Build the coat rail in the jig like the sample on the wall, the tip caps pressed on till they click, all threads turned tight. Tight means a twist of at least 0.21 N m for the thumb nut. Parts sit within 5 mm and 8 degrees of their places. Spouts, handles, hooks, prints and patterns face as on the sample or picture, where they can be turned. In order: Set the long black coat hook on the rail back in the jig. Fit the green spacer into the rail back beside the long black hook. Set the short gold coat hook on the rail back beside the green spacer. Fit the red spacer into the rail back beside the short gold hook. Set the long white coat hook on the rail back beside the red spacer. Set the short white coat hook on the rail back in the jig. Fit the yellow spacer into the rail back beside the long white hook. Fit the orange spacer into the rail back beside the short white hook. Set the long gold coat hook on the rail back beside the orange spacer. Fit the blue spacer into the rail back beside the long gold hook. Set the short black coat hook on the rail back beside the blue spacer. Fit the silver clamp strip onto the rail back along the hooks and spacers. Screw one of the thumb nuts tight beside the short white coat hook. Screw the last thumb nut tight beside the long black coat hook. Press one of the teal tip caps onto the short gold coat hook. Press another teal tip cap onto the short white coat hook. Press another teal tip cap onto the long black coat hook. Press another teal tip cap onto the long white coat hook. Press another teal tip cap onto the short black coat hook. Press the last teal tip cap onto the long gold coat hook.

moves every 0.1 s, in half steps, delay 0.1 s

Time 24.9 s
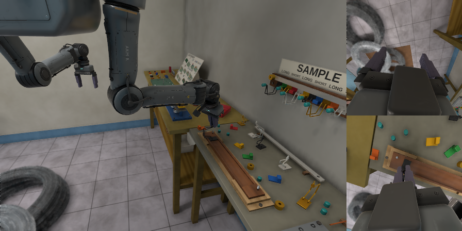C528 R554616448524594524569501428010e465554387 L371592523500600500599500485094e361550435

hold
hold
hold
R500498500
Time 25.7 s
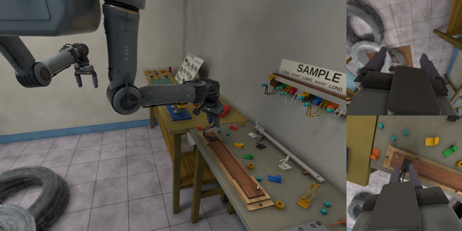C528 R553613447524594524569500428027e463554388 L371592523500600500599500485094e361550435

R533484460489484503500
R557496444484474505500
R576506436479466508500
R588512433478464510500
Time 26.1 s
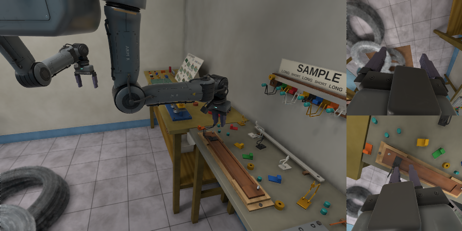C528 R562610437518597517580496440027e473555393 L371592523500600500599500485094e361550435

R595518437479464512500
R595524444481464513500
R590538453484466512500
R577556461487470508500
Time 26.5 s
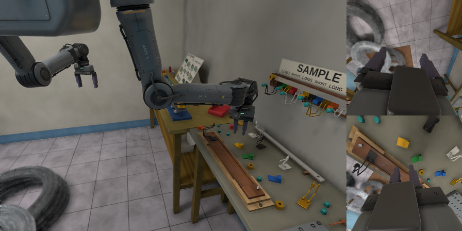C528 R583615424505600506594497465027e500551394 L371592523500600500599500485094e361550435

R551568472492480506500
R526570485494490505500
R510556495497496501500
R503534499
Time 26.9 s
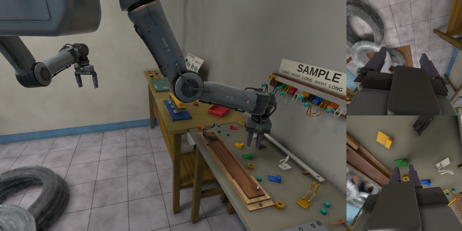C528 R593629419500600500598500478027e515544391 L371592523500600500599500485094e361550435

R498518499
hold
R500500500
hold
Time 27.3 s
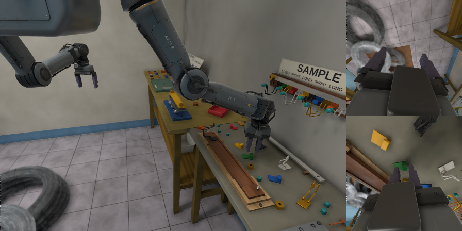C528 R593633418500600500598500478027e516544391 L371592523500600500599500485094e361550435

hold
R500500500
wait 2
R500514500
R498526499
R498528499
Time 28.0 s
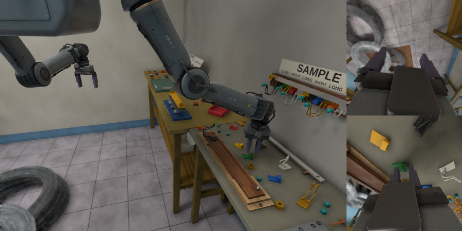C528 R593635418500600500598500478027e517543391 L371592523500600500599500485094e361550435

R500524500500500500474
R500514500
hold
hold
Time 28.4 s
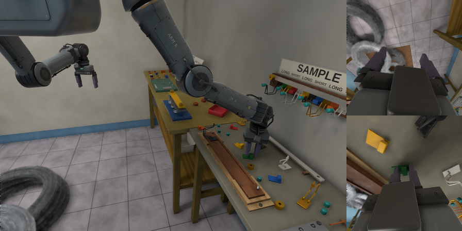C528 R593639418500600500598500478026e519542392 L371592523500600500599500485094e361550435

hold
hold
hold
R500494500
R500486500500504500500
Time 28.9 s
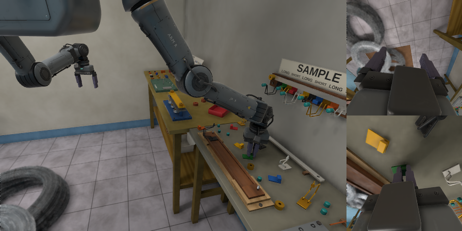C528 R593639418500600500598500478013e518542392 L371592523500600500599500485094e361550435

R495484503500516500500
R487486507502530501500
R476484509501550503500
R469480511501570503500
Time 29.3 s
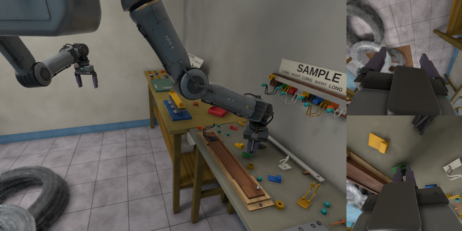C528 R591635419500600501592500462013e512546392 L371592523500600500599500485094e361550435

R464478514503582503500
R462480515503588503500
R461480517501588503500
R459480519501588503500
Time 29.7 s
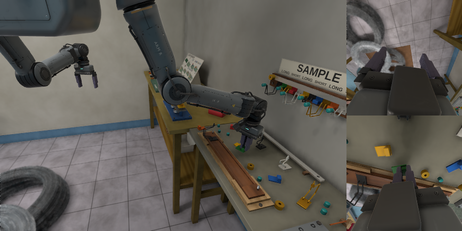C528 R583630422499600503551503414013e498551397 L371592523500600500599500485094e361550435

R457484518501590503500
R456488520501588503500
R455492524502588501500
R454496526502588501500
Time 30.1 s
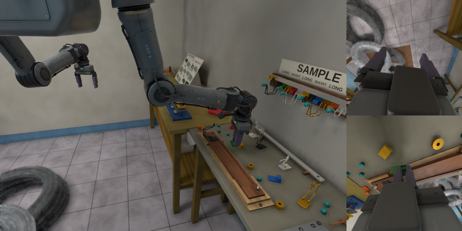C528 R574627427501600505485505401013e486553401 L371592523500600500599500485094e361550435

R450500526501586498500
R449502528501584496500
R449508528501580496500
R451510529504578495500
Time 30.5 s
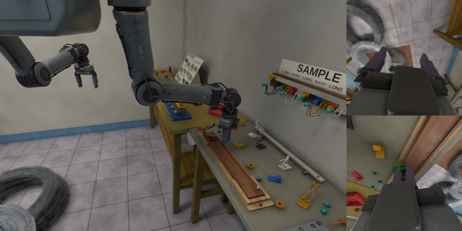C528 R562627432506600505428508431013e476554405 L371592523500600500599500485094e361550435

R457512524504566495500
R465514518501552496500
R480512511501534496500
R489510507501518498500
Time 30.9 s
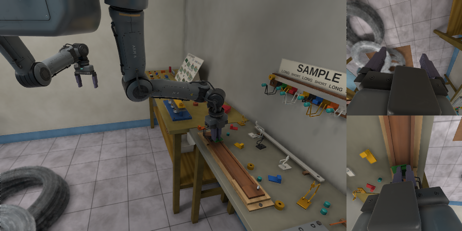C528 R554630438511599503405512471013e468552412 L371592523500600500599500485094e361550435

R495508503500508500500
hold
hold
hold
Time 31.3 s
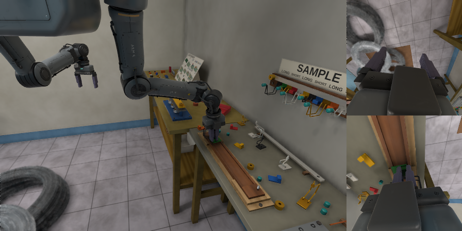C528 R553631438512599503404512476013e468551413 L371592523500600500599500485094e361550435

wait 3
R500502500502500501500
R500504500501500503500
R497508501
R499510502
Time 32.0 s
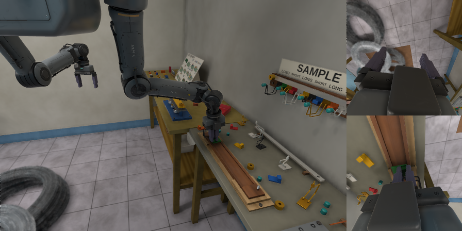C528 R553632438511599503404511476013e468551414 L371592523500600500599500485094e361550435

R496508499
R496504499499500502500
R498502499497500510500
R501504503497500518500
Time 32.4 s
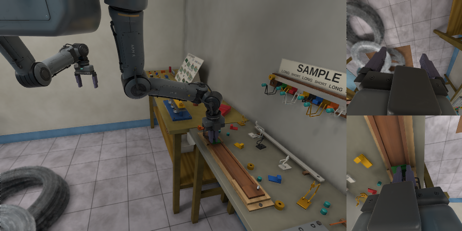C528 R552633438508600502403508476013e470551414 L371592523500600500599500485094e361550435

R504504501497500516500
R502502501497500510500
R499500502498500506500
hold
